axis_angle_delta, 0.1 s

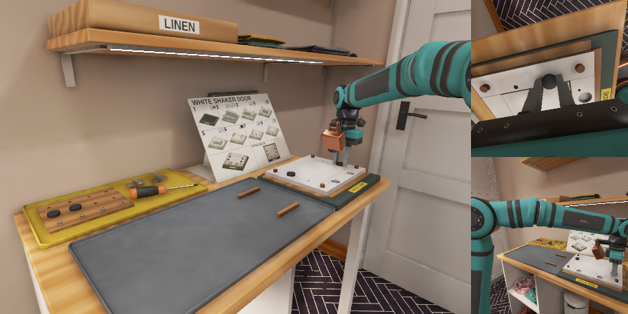R 738 -116 53, 0 0 -100, -83 -55 0, 25. Base. Camera -92 430 352, 94 -18 -30, -19 -98 1

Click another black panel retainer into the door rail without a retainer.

position: 0.0 0.0 0.0; rotation: -0.18 0.98 -0.01 0.3; gripper: 0.0
base: 0.0 0.0 0.0
